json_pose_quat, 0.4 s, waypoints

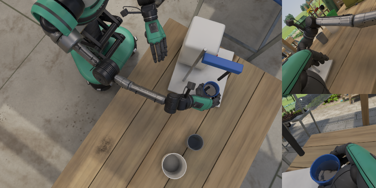R 809 -73 93, 4 83 -56, 100 -5 0, 58, tips 15 11 124, 21 84 125, 4 84 125, -13 82 122, -28 80 109. L 500 -56 104, 22 -19 -96, -73 62 -29, 96, tips 15 12 123, 21 -106 124, 4 -106 125, -13 -107 122, -28 -104 102. Camera 676 -412 945, -13 18 -98, 84 55 -1
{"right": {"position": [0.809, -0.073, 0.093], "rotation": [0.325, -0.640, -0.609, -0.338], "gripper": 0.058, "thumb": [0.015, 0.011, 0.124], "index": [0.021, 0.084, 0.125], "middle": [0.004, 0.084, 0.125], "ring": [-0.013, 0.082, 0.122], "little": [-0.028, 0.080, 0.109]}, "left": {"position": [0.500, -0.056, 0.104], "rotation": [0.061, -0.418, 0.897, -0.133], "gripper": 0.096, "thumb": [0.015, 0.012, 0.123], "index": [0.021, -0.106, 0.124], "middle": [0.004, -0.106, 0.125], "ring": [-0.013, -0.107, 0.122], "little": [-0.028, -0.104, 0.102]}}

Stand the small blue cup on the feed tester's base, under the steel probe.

{"right": {"position": [0.809, -0.046, 0.084], "gripper": 0.043, "thumb": [0.016, 0.033, 0.121], "index": [0.020, 0.071, 0.124], "middle": [0.004, 0.078, 0.124], "ring": [-0.013, 0.079, 0.122]}}
